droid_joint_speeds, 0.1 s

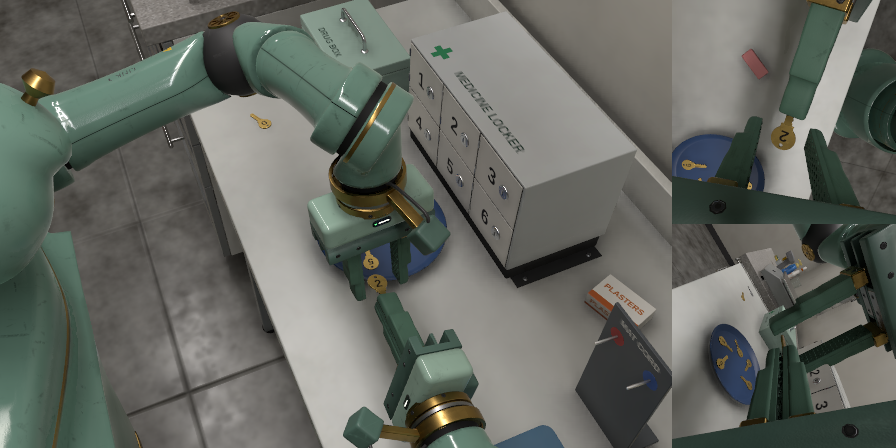R joints 63 53 -51 120 -56 41 -147, 465 -53 168, 5 100 -5, 24 3 97, 1. L joints 110 10 -69 94 145 -132 -134, 468 -21 178, 2 -11 -99, -100 -3 -2, 38. Torso joints 210. Camera 299 -413 800, 19 60 -78, 93 -37 -5

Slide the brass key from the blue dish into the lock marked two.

[0.67, -0.10, -0.57, -0.51, 0.52, 0.70, 1.20, 1.00, -0.64, 0.40, 0.65, 0.75, -0.84, 0.58, 0.10, 0.66, -0.007]
